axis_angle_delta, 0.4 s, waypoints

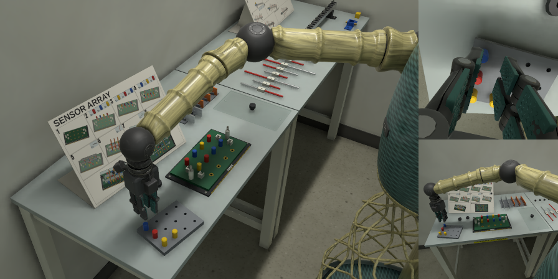R 840 233 103, -1 0 -100, -59 -81 1, 24. Camera 548 1049 1058, 11 -76 -64, -99 -15 1

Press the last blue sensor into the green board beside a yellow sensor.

position: 0.4 0.5 -1.6; rotation: 0.11 -0.50 0.86 1.5
